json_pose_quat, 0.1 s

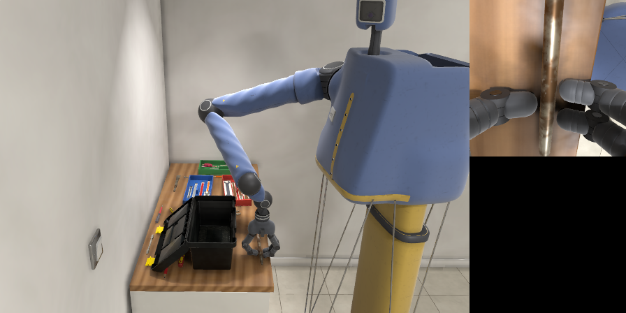R 386 -103 2, 0 1 -100, -99 12 0, 19, tips 0 -21 158, 15 20 160, -15 20 160. Base. Camera 718 1294 1061, -14 -91 -39, -99 15 1
{"arm": {"position": [0.386, -0.103, 0.002], "rotation": [0.002, -0.663, 0.749, 0.002], "gripper": 0.019, "thumb": [0.000, -0.021, 0.158], "index": [0.015, 0.020, 0.160], "middle": [-0.015, 0.020, 0.160]}, "base": [0.000, 0.000, 0.000]}

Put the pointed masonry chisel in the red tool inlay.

{"arm": {"position": [0.386, -0.103, 0.003], "rotation": [0.002, -0.663, 0.749, 0.003], "gripper": 0.010, "thumb": [0.000, -0.016, 0.158], "index": [0.015, 0.015, 0.160], "middle": [-0.015, 0.016, 0.161]}}
